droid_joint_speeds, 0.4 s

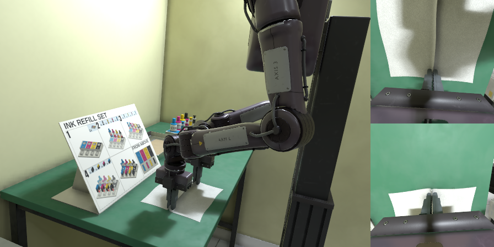R joints -16 8 -33 90 5 -71 -58, 285 -69 14, 0 1 -100, -100 6 0, 3. L joints -19 10 -20 92 -8 -70 116, 298 143 14, 0 0 -100, -100 6 0, 2. Torso joints 945. Base. Camera -4 903 499, 34 -91 -25, -93 -37 9

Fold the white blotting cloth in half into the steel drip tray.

[0.00, 0.02, -0.03, 0.06, 0.03, -0.04, 0.02, 1.00, -0.03, 0.01, 0.01, 0.07, 0.00, -0.04, 0.00, 0.99, 0.000, 0.000, 0.000, 0.000]
